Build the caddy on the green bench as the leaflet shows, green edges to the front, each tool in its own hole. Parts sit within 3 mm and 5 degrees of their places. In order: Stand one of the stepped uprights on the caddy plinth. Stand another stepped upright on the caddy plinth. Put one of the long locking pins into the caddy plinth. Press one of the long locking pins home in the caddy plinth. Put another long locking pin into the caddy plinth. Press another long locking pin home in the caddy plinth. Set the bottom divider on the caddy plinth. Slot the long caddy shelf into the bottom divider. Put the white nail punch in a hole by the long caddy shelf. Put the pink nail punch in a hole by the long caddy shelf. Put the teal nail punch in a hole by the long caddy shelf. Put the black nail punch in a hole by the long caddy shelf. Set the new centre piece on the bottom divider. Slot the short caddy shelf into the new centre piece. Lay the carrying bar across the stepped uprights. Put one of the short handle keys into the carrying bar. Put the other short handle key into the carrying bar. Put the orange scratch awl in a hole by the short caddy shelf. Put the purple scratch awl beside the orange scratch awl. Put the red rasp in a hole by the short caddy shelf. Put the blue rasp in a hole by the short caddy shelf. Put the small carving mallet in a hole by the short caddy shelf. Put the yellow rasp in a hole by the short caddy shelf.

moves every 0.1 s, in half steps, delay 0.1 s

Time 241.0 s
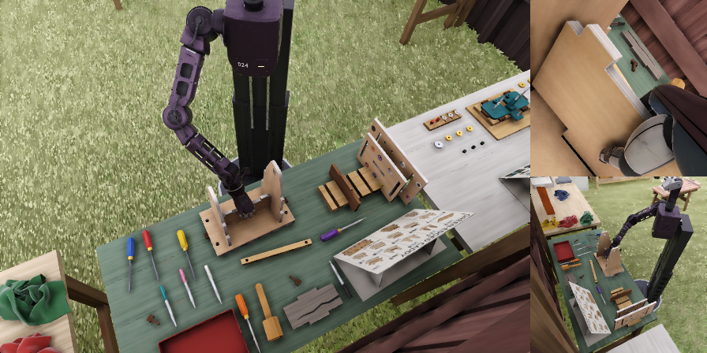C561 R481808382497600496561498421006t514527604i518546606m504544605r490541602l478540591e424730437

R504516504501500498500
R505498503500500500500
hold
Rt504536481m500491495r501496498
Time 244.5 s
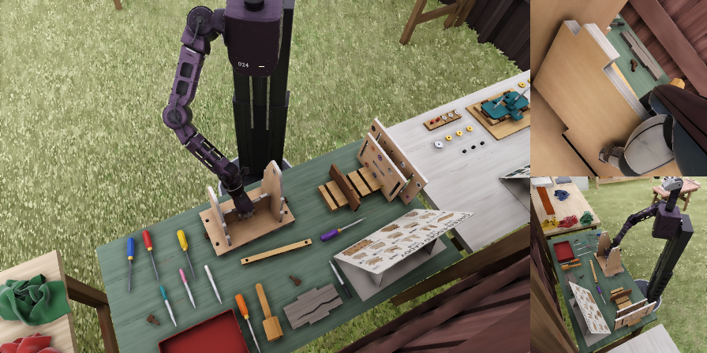C561 R481808382497600496561498421006t515527604i518546606m505544605r489541602l477540591e423730438

R502502501
hold
R501502503
hold
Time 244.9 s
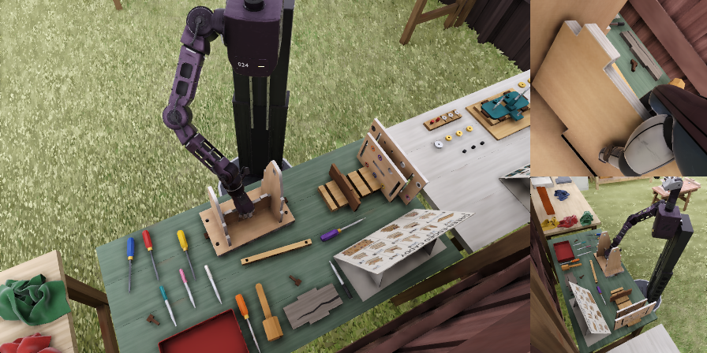C561 R481808382497600496561498421006t515527604i518546606m505544605r489541602l477540591e423730438

hold
R504500500
R507498499
Rt501535481r501494497
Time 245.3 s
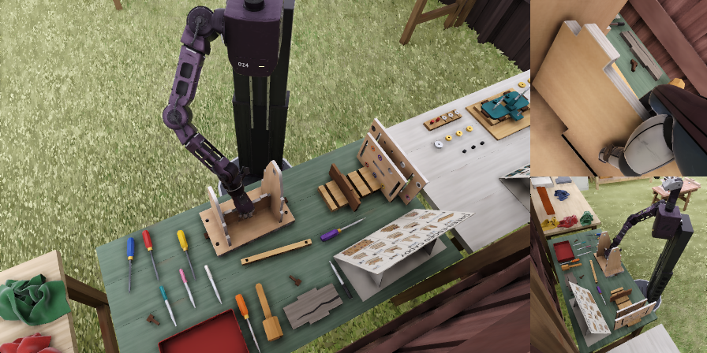C561 R481808382497600496561498421006t515527604i518546606m505544605r489541602l477540591e423730438

R505496498
R504496500
R504498502
R502502501
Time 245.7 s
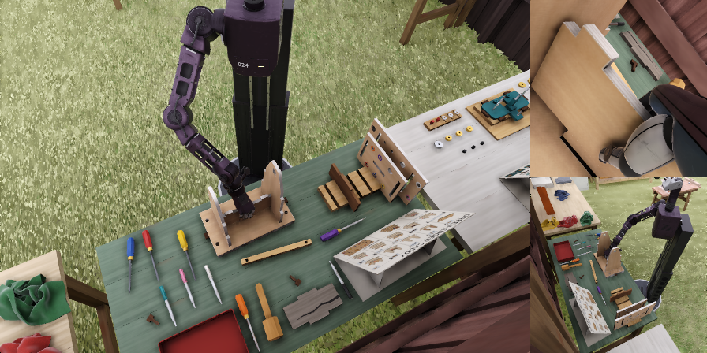C561 R481808381497600496561499421006t514527604i518546606m505544605r489541602l477540591e423730437

hold
R502504501
R504504502
hold
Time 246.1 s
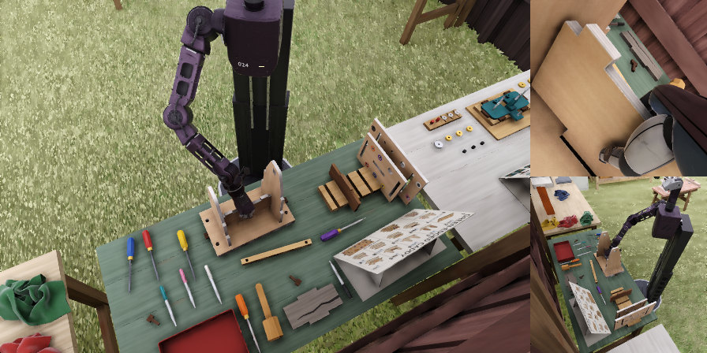C561 R481808381497600496561498421006t514527604i518546606m505544605r489541602l477540591e424730437

R502500501t501535481r502493497
hold
R502500501
hold
R502502501r502492496
hold
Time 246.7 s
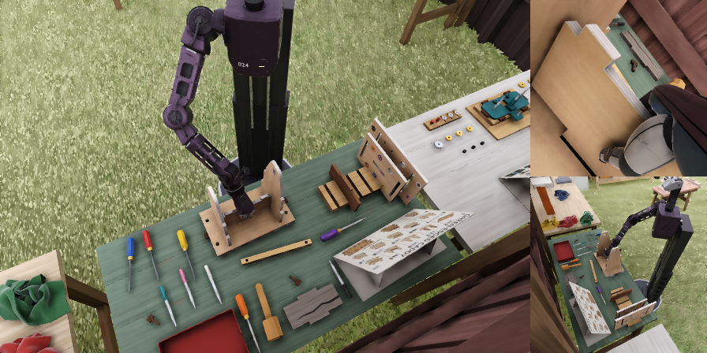C561 R481808381497600496561498421006t514527604i518546606m505544605r488540602l477540591e424730437

R502504501
R499502502
R496500503
hold
R500498500
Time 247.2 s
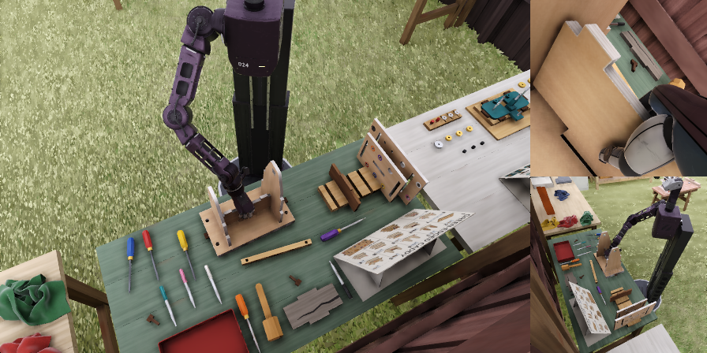C561 R481808381497600496561498421006t514527604i518546606m505544605r488540602l477540591e423730438

R501496503
R502498505
R503502504
R504504502
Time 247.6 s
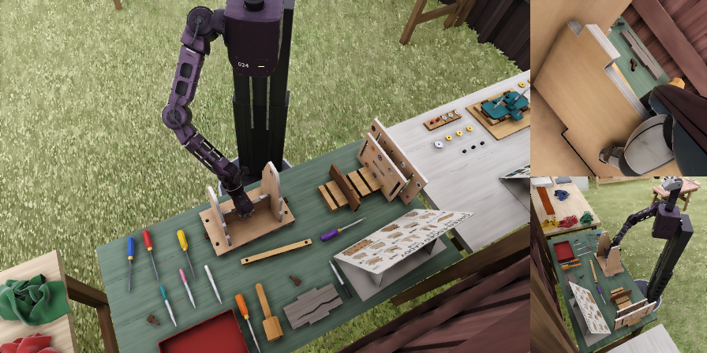C561 R481808382497600496561498421006t514526604i518546606m504544605r488540602l477540591e423730438

Rt500535481
R502504501
R502504501
R502504501
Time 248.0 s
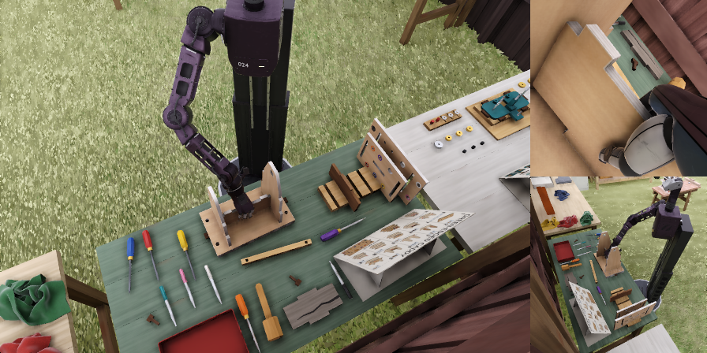C561 R481810382497600496561499421006t514526604i518546606m504544605r488540602l477540591e423731438

R502502501
R502504501
hold
R502504501t499535481r504492496
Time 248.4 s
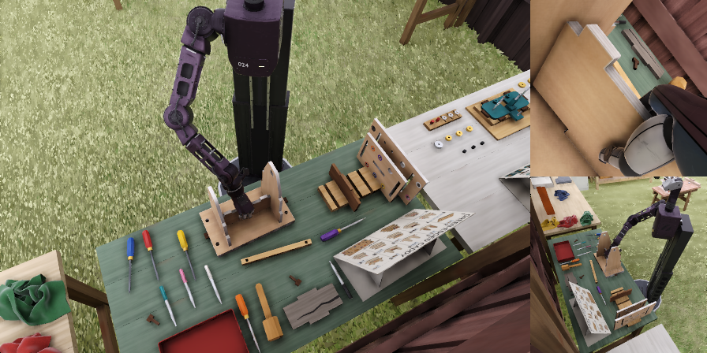C561 R481810382497600496561499421006t514526604i518546606m504544605r488540602l477540591e424731438

hold
R504504502r503490495
R504504502r501492495
hold
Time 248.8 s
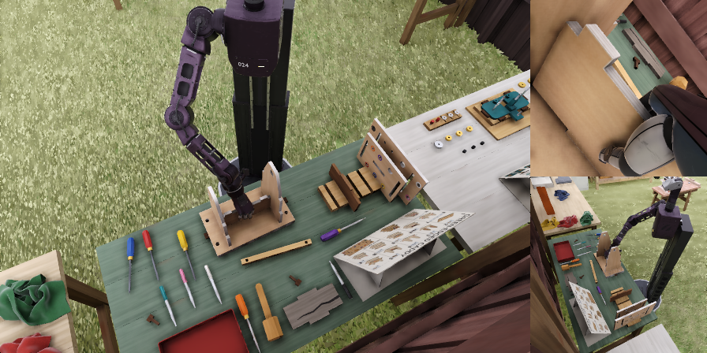C561 R481811382497600496561498421006t514526604i518546606m505544605r489540602l477540591e425732438

R502502501m499492496r502491495
R502504501
R502504501
R502504501
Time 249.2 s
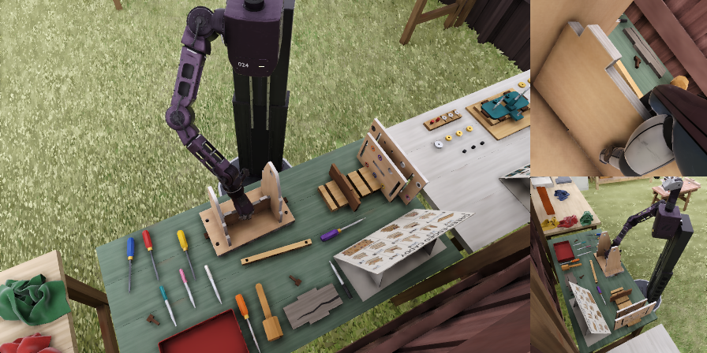C561 R481812382497600496561498421006t514526604i518546606m502543605r487540602l477540591e425732438

R502504501
R502504501
hold
R502504501
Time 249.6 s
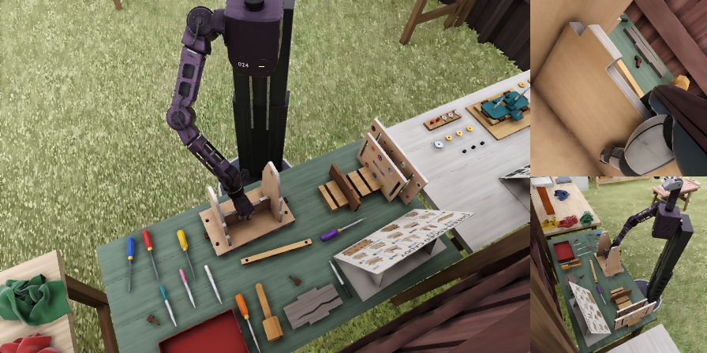C561 R481813382497600496561498421006t513526604i518546606m502543605r487540602l477540591e426732438

R502506501502498501500
hold
hold
hold
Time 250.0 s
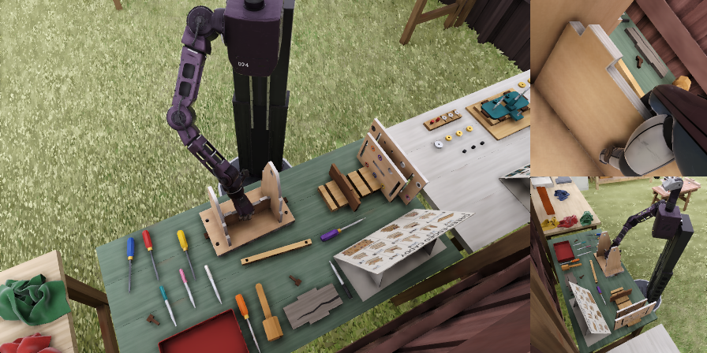C561 R481813382497600497562499421006t513526604i518546606m502543605r487539602l477540591e426732438

R502504501
R502502501
R503500499t498535481m502493496r504491495
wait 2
R502500501
hold
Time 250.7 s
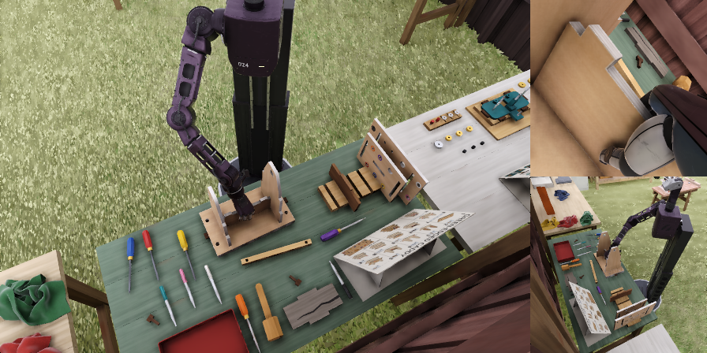C561 R481813382497600497562499421006t513526604i518546606m503543605r488539602l477540591e426732437

Rt498523491i498487494m501496498r503494497
Rt499504499i500498499m500499500r501499500
Rt500498500i501502500m500502500r500502500l500502500
Rt500497500i501504500m499504500r499504500l499504500
Rt500494499i501510500m500509500r499510499l499508500
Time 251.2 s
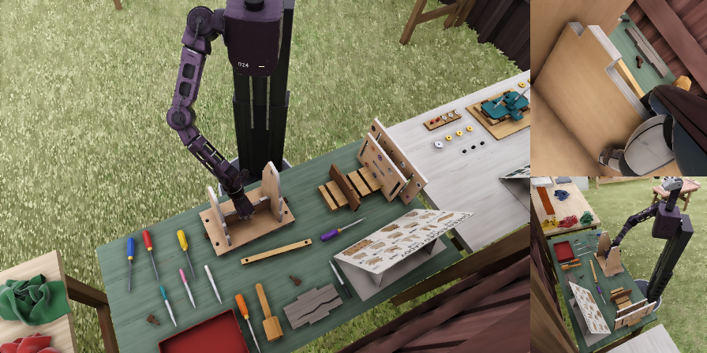C561 R481813382497600497562499421010t514524604i518548606m503545605r488541602l477541591e426732438

Rt499487499i500517499m500517500r499521500l499520501
Rt499491500i500513499r501518500
Rt499497501i499506500r502511500
Rr502504500l501507499
